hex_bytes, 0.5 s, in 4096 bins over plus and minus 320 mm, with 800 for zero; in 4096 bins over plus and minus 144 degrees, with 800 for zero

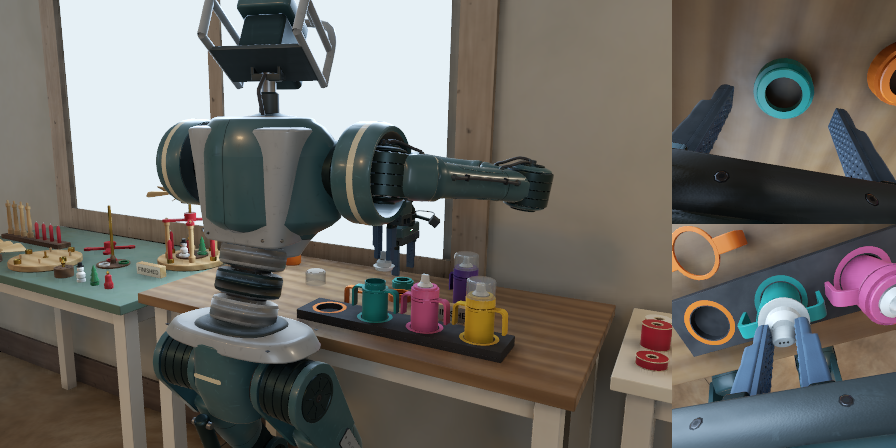R 107 318 1262, 0 100 0, 81 0 -59, 20. L 183 427 1545, 1 100 1, -53 2 -85, 82. Base. Camera 483, 0 19 98, 100 0 0

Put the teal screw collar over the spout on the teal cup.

7827DC8158048017CDEF0800800800800800800411800800800
